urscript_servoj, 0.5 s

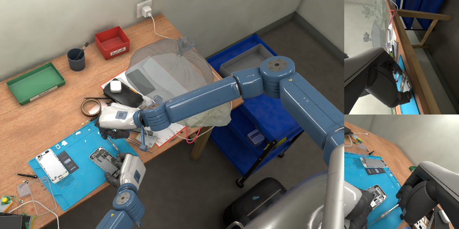R joints 69 25 -99 94 22 -36 62, 758 99 68, 20 17 -96, 74 62 26, 0, tips 29 62 114, 25 67 176, 9 62 106, -14 57 94, -31 55 85. L joints 30 49 -72 118 -7 -42 1, 639 126 19, 72 19 -66, -26 96 -1, 38, tips 20 -24 176, 21 -105 178, 9 -62 94, -14 -59 84, -30 -58 76. Torso joints 418. Camera 178 408 1323, 35 -40 -85, -59 -79 13
servoj([1.2026, 0.4449, -1.7215, 1.6465, 0.3916, -0.6357, 1.0848]) # right
rq_move(255) # right
set_thumb([0.029, 0.062, 0.114]) # right
set_index([0.025, 0.067, 0.176]) # right
set_middle([0.009, 0.062, 0.106]) # right
set_ring([-0.014, 0.057, 0.094]) # right
set_little([-0.031, 0.055, 0.085]) # right
servoj([0.5267, 0.8471, -1.2561, 2.0676, -0.1225, -0.7295, 0.0202]) # left
rq_move(183) # left
set_thumb([0.020, -0.024, 0.176]) # left
set_index([0.021, -0.105, 0.178]) # left
set_middle([0.009, -0.062, 0.094]) # left
set_ring([-0.014, -0.059, 0.084]) # left
set_little([-0.030, -0.058, 0.076]) # left
set_torso([0.418])

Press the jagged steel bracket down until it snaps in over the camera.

servoj([1.1796, 0.3972, -1.6722, 1.6133, 0.5005, -0.7487, 1.1797]) # right
set_index([0.025, 0.068, 0.177]) # right
set_middle([0.009, 0.062, 0.105]) # right
servoj([0.5263, 0.8464, -1.2572, 2.0640, -0.1208, -0.7273, 0.0207]) # left
rq_move(211) # left
set_thumb([0.022, -0.030, 0.176]) # left
set_index([0.022, -0.099, 0.177]) # left
set_ring([-0.015, -0.059, 0.084]) # left
